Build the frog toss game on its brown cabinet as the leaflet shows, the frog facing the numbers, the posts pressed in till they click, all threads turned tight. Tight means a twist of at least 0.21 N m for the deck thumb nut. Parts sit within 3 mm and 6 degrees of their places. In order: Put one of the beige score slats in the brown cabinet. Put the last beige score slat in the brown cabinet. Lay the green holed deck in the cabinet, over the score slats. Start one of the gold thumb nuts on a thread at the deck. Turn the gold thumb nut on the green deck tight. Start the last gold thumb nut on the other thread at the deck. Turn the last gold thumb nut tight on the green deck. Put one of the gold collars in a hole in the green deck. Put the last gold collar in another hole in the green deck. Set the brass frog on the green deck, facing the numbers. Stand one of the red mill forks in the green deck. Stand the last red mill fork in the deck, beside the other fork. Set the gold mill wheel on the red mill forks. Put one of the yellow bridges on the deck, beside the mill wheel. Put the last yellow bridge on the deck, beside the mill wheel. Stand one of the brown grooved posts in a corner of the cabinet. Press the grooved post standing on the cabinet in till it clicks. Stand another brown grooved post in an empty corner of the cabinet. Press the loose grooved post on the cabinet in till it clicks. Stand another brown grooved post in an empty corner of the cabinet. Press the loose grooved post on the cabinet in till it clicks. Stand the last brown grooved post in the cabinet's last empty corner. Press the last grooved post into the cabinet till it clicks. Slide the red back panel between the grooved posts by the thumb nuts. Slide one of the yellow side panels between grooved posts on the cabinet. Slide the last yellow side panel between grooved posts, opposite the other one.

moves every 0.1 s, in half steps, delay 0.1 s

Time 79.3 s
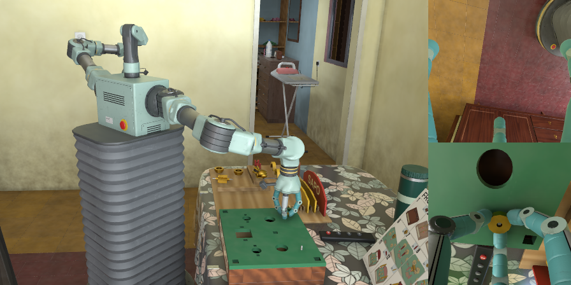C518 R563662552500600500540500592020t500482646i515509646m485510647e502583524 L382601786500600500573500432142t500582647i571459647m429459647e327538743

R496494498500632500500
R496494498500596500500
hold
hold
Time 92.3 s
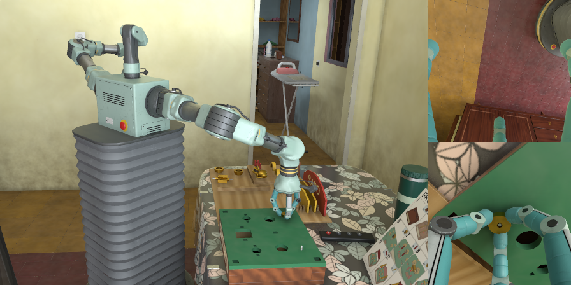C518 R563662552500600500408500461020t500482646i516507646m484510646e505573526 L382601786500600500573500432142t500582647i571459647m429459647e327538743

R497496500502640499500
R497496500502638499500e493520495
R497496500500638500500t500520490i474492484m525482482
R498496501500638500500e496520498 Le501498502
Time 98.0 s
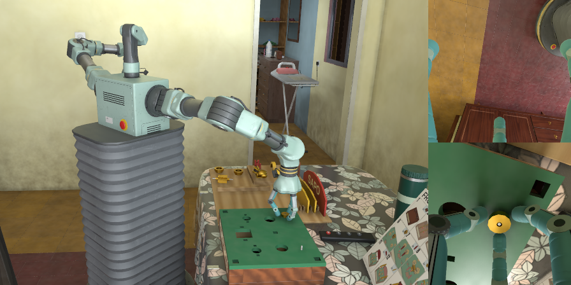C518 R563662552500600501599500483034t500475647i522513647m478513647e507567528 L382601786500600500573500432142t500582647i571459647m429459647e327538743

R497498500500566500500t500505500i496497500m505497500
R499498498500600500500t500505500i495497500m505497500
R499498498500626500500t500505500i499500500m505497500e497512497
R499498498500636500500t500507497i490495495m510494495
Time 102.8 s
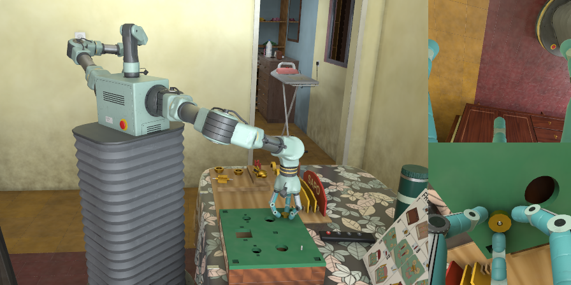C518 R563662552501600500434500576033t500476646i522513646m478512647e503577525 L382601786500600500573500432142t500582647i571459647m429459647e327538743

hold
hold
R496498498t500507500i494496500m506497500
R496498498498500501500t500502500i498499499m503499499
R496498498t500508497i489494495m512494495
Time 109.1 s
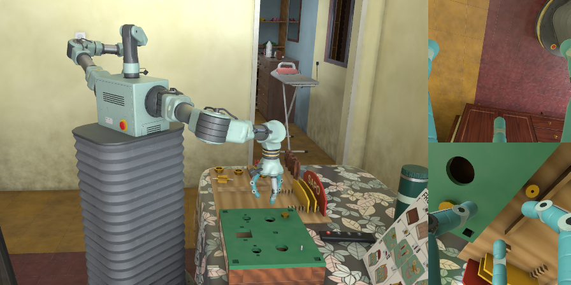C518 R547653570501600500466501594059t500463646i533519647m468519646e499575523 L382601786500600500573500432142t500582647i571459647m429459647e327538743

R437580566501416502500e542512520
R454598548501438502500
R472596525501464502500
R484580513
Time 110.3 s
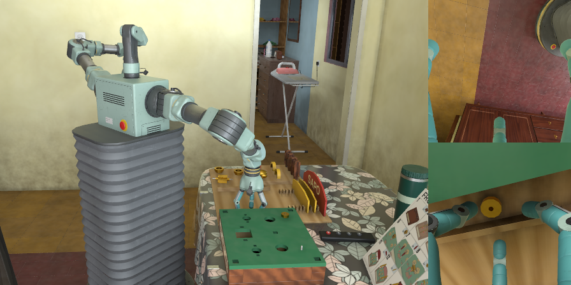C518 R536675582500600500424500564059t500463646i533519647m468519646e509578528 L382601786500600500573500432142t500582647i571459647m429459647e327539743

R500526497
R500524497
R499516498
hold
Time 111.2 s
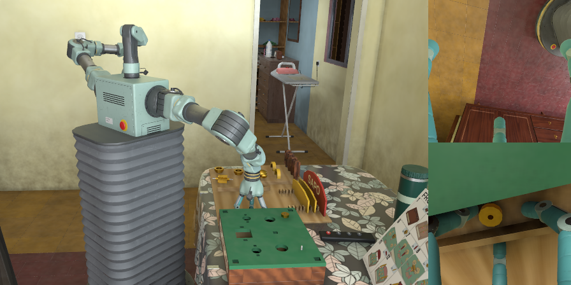C518 R536679582500600500424500564056t500464646i531518647m469518646e511579530 L382601786500600500573500432142t500582647i571459647m429459647e327539743

Rt500505500i495497500m504498500
Rt500505500i495497500m504498500
Rt500505500i495497500m499500500
Rt500505500i495497500m499500500
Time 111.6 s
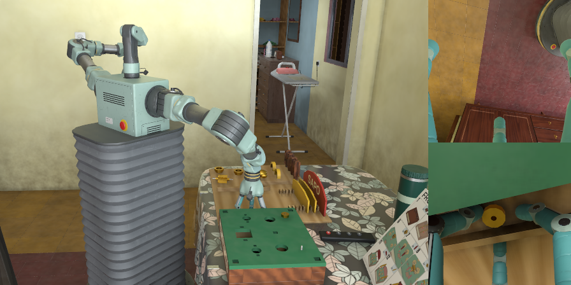C518 R536679582500600500424500564045t500470647i525515647m472517647e511579530 L382601786500600500573500432142t500582647i571459647m429459647e327539743

Rt500505500i495497500
Rt500505500i495497500
Rt500505500i495497500
Rt500505500i495497500
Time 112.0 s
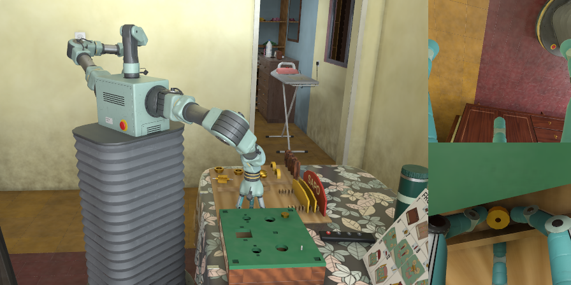C518 R536679582500600500424500564038t500476647i520511647m470517647e511579530 L382601786500600500573500432142t500582647i571459647m429459647e327539743

Rt500503500i495497500
Rt500504498i494496497m506496498
Rt500512494i484490490m517490494
Rt500519490i478486484m524486489
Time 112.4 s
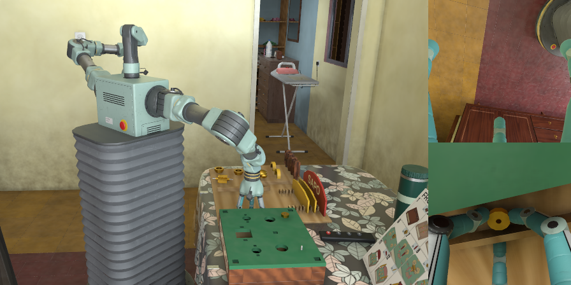C518 R536679582500600500424500564033t500478647i516511647m472517646e511579530 L382601786500600500573500432142t500582647i571459647m429459647e327539743

Ri480485486m523486489
R499494496t500520490i482483486m523486488
R499476496i483482487
R498450494500500500500
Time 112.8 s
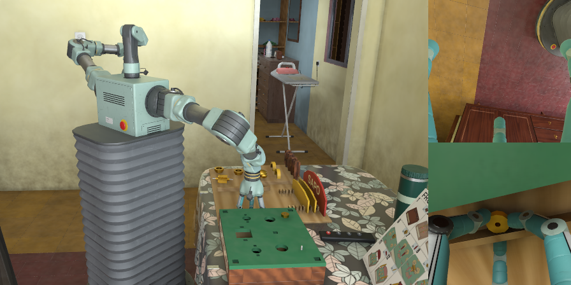C518 R536679582500600500423500564028t500480646i512511644m475515645e512579530 L382601786500600500573500432142t500582647i571459647m429459647e327539743

R501412489500494500500m522485488e455486470
R504384476500484500500i484482487m518485490
R515378455500456500500t500510496i487492492m509494496
R525390429498430501500m507497498
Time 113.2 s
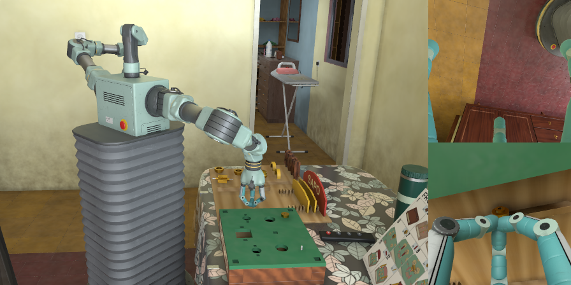C518 R537666580501600500420500561000t500492641i504502639m492504637e505577526 L382601786500600500573500432142t500582647i571459647m429459647e327538743

R528424421498422501500t500494506i507504507m491506509
R520460442500444500500t500497505i506503507m492506509
R510486471t500501504i504502505m494504507
Rt500505501i499500502m500500502
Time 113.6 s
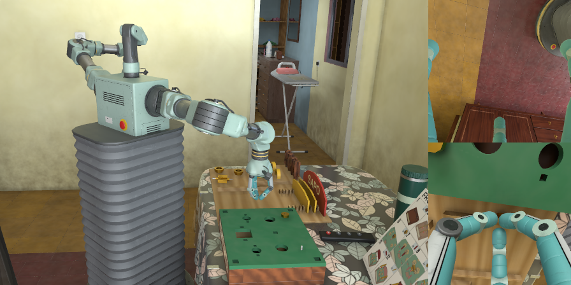C518 R540654569500600500404500527009t500488646i508505646m485508646e496569522 L382601786500600500573500432142t500582647i571459647m429459647e327538743

Rt500506500i496498500m504498500
Rt500505500i496497500m505498500
Rt500492500i507503500m500501500
Rt500483500i514508499m491505500
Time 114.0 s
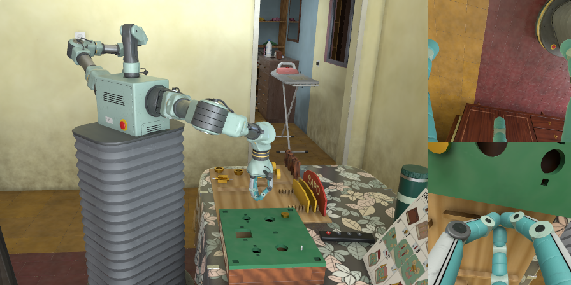C518 R541654569500600500403500526003t500493648i507505648m488507647e496568521 L382601786500600500573500432142t500582647i571459647m429459647e327538743

Rt500472501i521512499m483509500
Rt500480499i518510500m484509500
hold
Rm495503500
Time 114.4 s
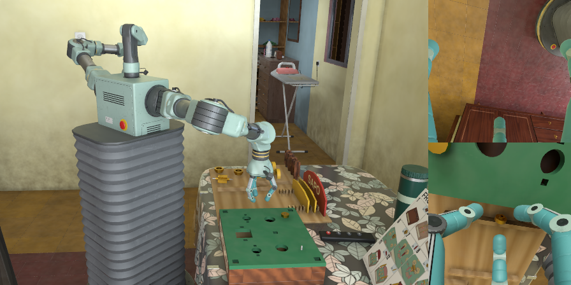C518 R541654569500600500403500526046t500468647i526515647m474515647e496568521 L382601786500600500573500432142t500582647i571459647m429459647e327538743

hold
Ri501501500
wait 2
R493496513490508498500t500504500i495497500m504497500
R488496530479518496500
R481508553462532495500t500504500m504498500
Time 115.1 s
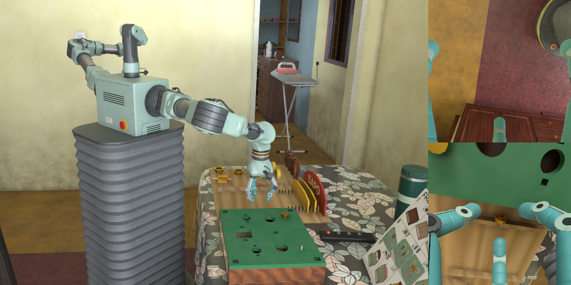C518 R540654570501600498404501528048t500468646i527516647m472516647e498568523 L382601786500600500573500432142t500582647i571459647m429459647e327538743

R477528567452542495500t500504500i496498500m504498500
R479554566452540495500t500502500i497498499m503499499
R483574552462532497500t500508498i489493496m511494496
R488574530478520498500t500502500i497498499m503498499
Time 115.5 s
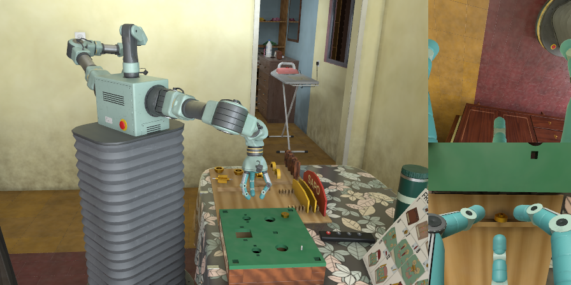C518 R537658578501597476411511544039t500472646i523513647m476514646e514572532 L382601786500600500573500432142t500582647i571459647m429459647e327538743

R493564513489512499500t500507498i491495497m509495497
R495548504t500498501i505503502m496502502
R497534500
R499524498
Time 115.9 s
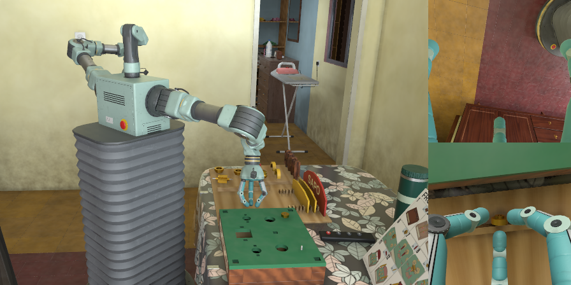C518 R536669582499594466415517551025t500478645i516509644m483510644e525578542 L382601786500600500573500432142t500582647i571459647m429459647e326538743

R500516500
R500510497
R498504494
R497500490
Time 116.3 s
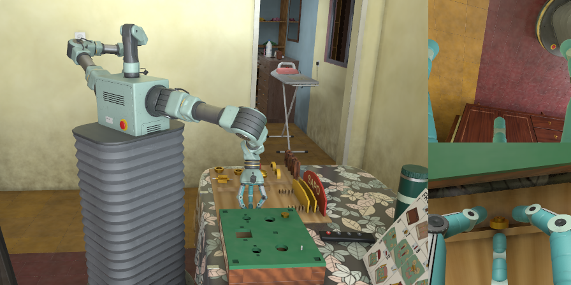C518 R536673582499594466415517551035t500474646i522513646m478513646e527579544 L382601786500600500573500432142t500582647i571459647m429459647e327538743

R497498487
R497498487
R499498486
R499498486
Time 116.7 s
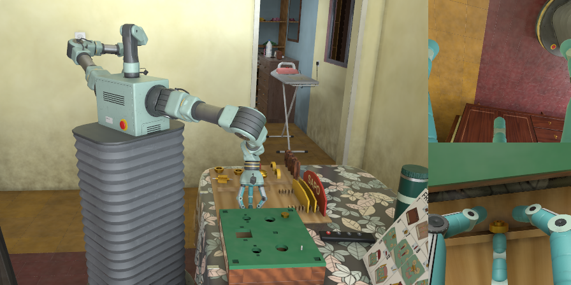C518 R536673580499594466416517551035t500474646i522513646m478513646e526579543 L382601786500600500573500432142t500582647i571459647m429459647e327538743

R500498487
R500498490
hold
hold
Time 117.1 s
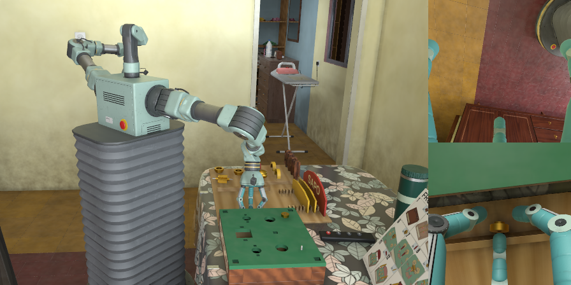C518 R536673578499594466415517551035t500474646i522513646m478513646e525578541 L382601786500600500573500432142t500582647i571459647m429459647e327538743

hold
R499500498t500503500i497498500m503498500
Rt500504500i496498500m504498500
R497504497t500504500i496498500
R497504497t500504500i496498500m504498500
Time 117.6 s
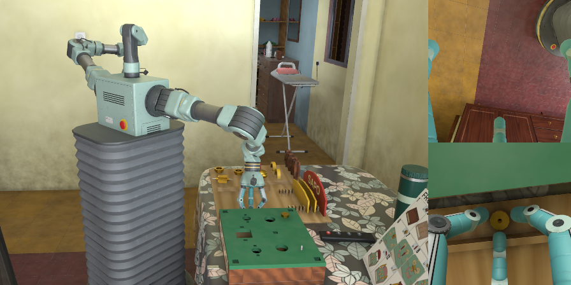C518 R536673578499594466416517551030t500477646i520511647m480511646e525578541 L382601786500600500573500432142t500582647i571459647m429459647e327538743

R497506497t500504500i496498500m504498500
R500506497t500504500i496498500m504498500
R499506496t500504500i496498500m504498500
R499504496t500504500i496497500m504498500
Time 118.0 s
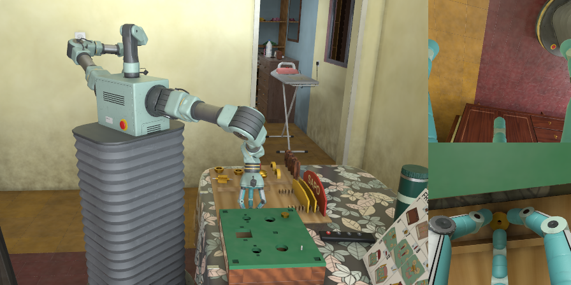C518 R536675578499594466415517551019t500483646i515509647m485509646e525578542 L382601786500600500573500432142t500582647i571459647m429459647e327538743

R499504496t500504500i496497500m504498500
R499504496t500504500i496497500m504497500
R497504497t500504500i495498500m504497500
R497504497t500504500i495498500m504497500
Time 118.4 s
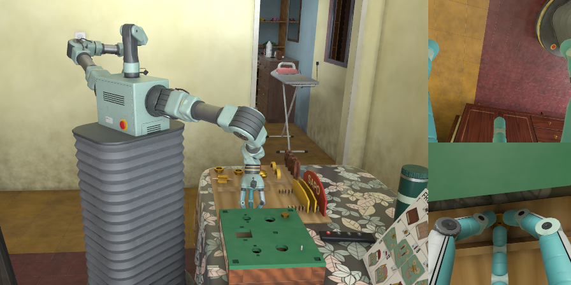C518 R536676577499594466415517551010t500487646i511506647m489507647e525578542 L382601786500600500573500432142t500582647i571459647m429459647e327538743

Rt500504500i495498500m504498500
Rt500504500i495497500m504498500
R499500498t500504500i496497500m504498500
Rt500504500m504498500
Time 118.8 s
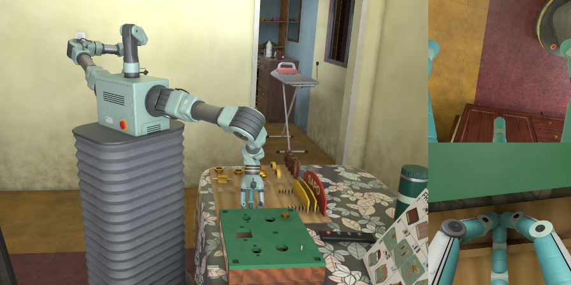C518 R536676577499594466415517551001t500491647i507504648m493504647e525578542 L382601786500600500573500432142t500582647i571459647m429459647e327538743

Rt500502499i496497497m503498498
Rt500505498i492496496m506497497
hold
Rm506497497
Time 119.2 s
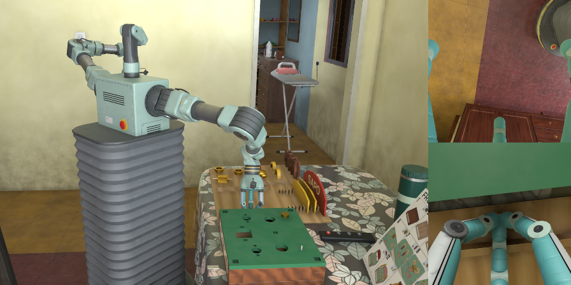C518 R536676577499594466415517551000t500492647i506503648m494503647e525578542 L382601786500600500573500432142t500582647i571459647m429459647e327538743

hold
Ri493496496
hold
R500500497
R500502497
Rm505497497
Ri494496496
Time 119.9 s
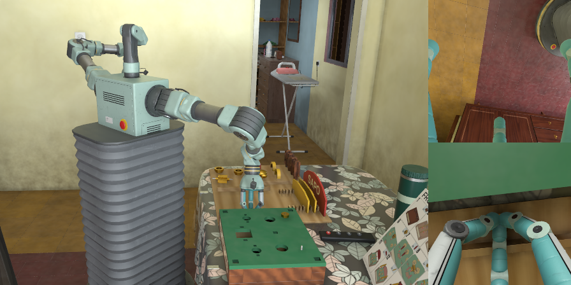C518 R536676577499594466415517551000t500492647i506503648m494504647e525578542 L382601786500600500573500432142t500582647i571459647m429459647e327538743

hold
hold
Rt500504498
R503502497
R507502499
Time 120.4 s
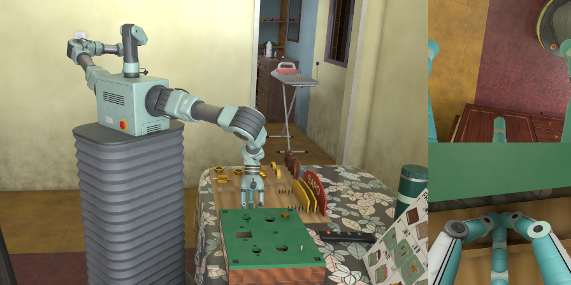C518 R536676577499594466415517551000t500492647i506503648m494503647e525578542 L382601786500600500573500432142t500582647i571459647m429459647e327538743

R514502499m504497498
R521502501
R527502501i494496497
R531502500m503497498
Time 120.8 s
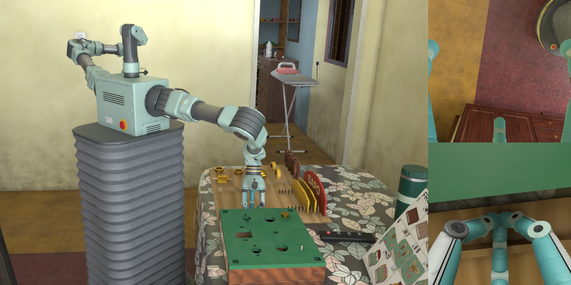C518 R538676577499594466416517551000t500492647i507503648m495504646e526579542 L382601786500600500573500432142t500582647i571459647m429459647e327538743

R532502502
R535502502i494496496
R534502504
R535502502t500503498
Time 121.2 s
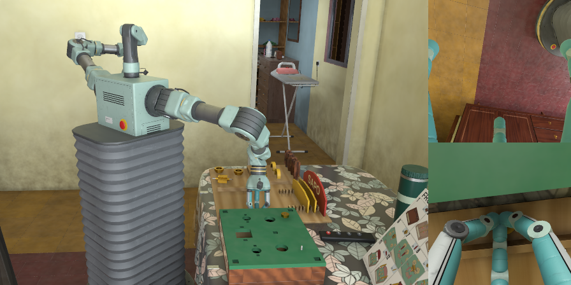C518 R542676577498594466416517551000t500492647i507503648m495504646e527579543 L382601786500600500573500432142t500582647i571459647m429459647e327538743

R532502502m502497498
R532500502i495497497
R531498503
R531498503
